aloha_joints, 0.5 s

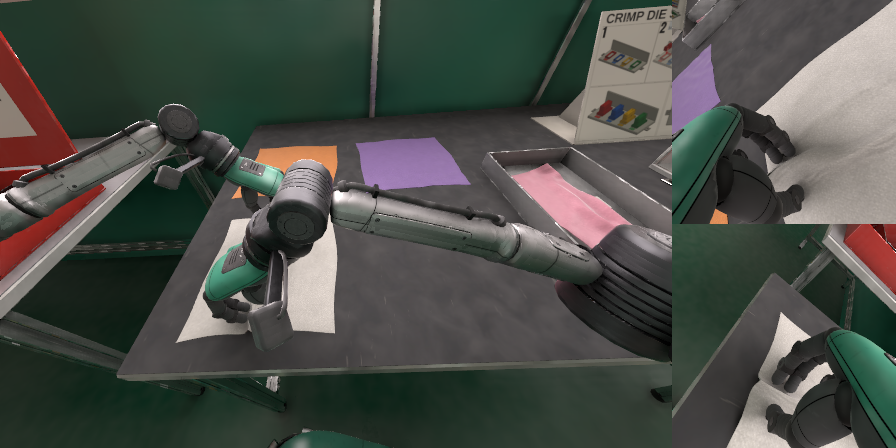R joints 91 8 -76 108 80 -69 -6, 334 186 14, 0 0 -100, -22 98 0, 19, tips 16 32 122, 23 67 124, 6 66 123, -10 40 64, -21 40 57. L joints 86 68 -63 103 110 -72 -48, 524 229 15, 0 0 -100, -21 98 0, 29, tips 15 -28 124, 24 -72 125, 7 -73 125, -10 -40 66, -22 -40 59. Torso joints 111. Base. Head 12 28. Camera 225 19 338, 67 18 -72, 20 -98 -7
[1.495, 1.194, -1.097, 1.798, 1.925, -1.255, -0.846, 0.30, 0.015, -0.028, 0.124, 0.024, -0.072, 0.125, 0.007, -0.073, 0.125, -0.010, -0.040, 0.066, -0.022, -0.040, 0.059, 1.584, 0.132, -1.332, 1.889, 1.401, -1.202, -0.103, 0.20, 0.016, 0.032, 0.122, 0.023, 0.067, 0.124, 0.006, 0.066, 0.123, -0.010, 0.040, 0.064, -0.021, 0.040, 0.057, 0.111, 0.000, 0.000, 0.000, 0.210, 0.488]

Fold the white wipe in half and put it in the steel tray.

[1.492, 1.193, -1.100, 1.796, 1.921, -1.256, -0.848, 0.00, 0.017, -0.046, 0.119, 0.023, -0.058, 0.122, 0.006, -0.059, 0.122, -0.010, -0.041, 0.061, -0.021, -0.040, 0.054, 1.584, 0.133, -1.335, 1.888, 1.400, -1.205, -0.105, 0.20, 0.016, 0.032, 0.123, 0.024, 0.063, 0.125, 0.006, 0.064, 0.124, -0.010, 0.041, 0.065, -0.021, 0.039, 0.059, 0.111, 0.000, 0.000, 0.000, 0.210, 0.488]
